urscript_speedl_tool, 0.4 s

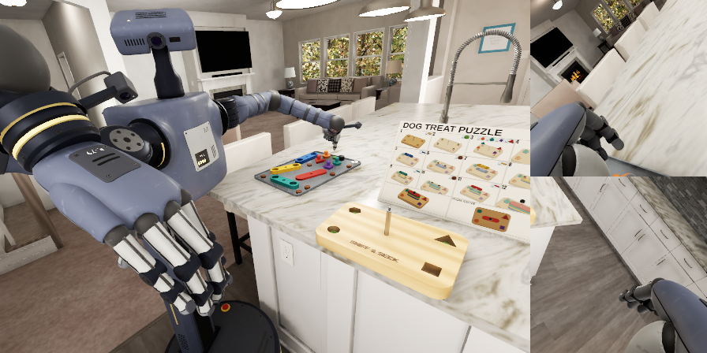R -114 177 196, 0 100 0, 94 0 -34, 96, tips 15 -12 123, 21 106 124, 4 106 125, -13 107 122, -28 104 102. L 325 416 1287, 3 94 34, -11 34 -94, 17, tips 15 -24 124, 16 -70 126, 6 -43 74, -10 -40 66, -21 -39 59. Base. Camera 1409, -4 40 92, 100 9 0

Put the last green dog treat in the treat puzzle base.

speedl(in_tool([0.000, 0.000, 0.000, 0.00, 0.00, 0.00]), a=5) # right
rq_move(0) # right
set_thumb([0.000, 0.000, 0.000]) # right
set_index([0.000, 0.000, 0.000]) # right
set_middle([0.000, 0.000, 0.000]) # right
set_ring([0.000, 0.000, 0.000]) # right
set_little([0.000, 0.000, 0.000]) # right
speedl(in_tool([0.006, -0.016, 0.012, 0.00, -0.02, -0.05]), a=5) # left
rq_move(209) # left
set_thumb([0.000, 0.000, 0.000]) # left
set_index([0.000, 0.000, 0.000]) # left
set_middle([0.000, 0.000, 0.000]) # left
set_ring([0.000, 0.000, 0.000]) # left
set_little([0.000, 0.000, 0.000]) # left
set_base([0.000, 0.000, 0.000])
